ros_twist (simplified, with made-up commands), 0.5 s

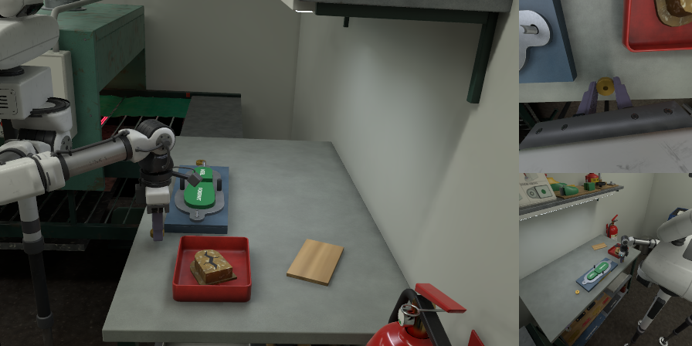R 531 -168 34, 0 1 -100, 19 -98 -1, 29. Base. Camera 685 -1203 607, 6 92 -38, 100 -4 5

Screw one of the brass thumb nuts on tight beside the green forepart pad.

twist: {linear: {x: 0.079, y: 0.079, z: 0.084}, angular: {x: 0.00, y: 0.00, z: 0.00}}
gripper: {position: 0.015}
cmd_vel: {linear: {x: 0.000, y: 0.000}, angular: {z: 0.000}}
